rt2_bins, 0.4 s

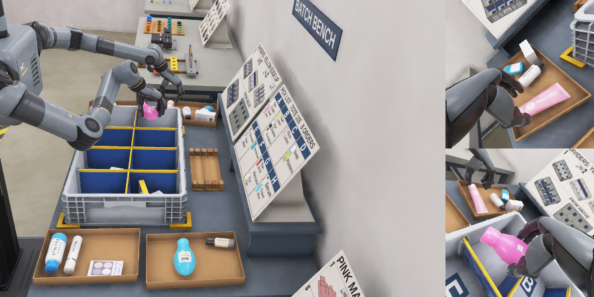R 506 217 146, -1 0 -100, 92 39 -1, 52, tips 17 11 123, 26 78 125, 6 79 125, -15 72 121. L 588 510 76, -9 0 -100, -99 13 9, 47, tips 17 -15 124, 26 -79 125, 6 -79 125, -15 -79 121. Base. Camera 560 -1372 972, 14 84 -52, 99 -10 9

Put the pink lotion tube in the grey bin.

0 129 128 97 128 128 128 158 128 128 128 128 128 128 128 128 128 128 128 128 128 128 109 128 128 128 128 128 128 128 128 128 128 128 128 128 128 128 128 128 128 128
